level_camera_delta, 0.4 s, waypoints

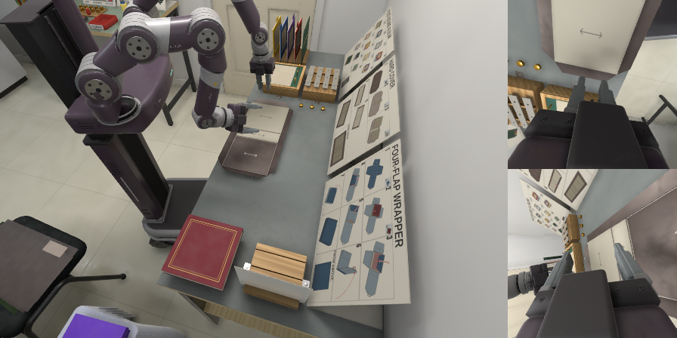R -14 669 767, 78 45 44, -16 82 -55, 80. L 23 677 988, 8 100 -3, -96 8 28, 28. Base. Camera 1604, -3 79 61, 100 3 0

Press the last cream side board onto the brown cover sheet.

R499465384479501506490 L500500499500500500500 B500500500
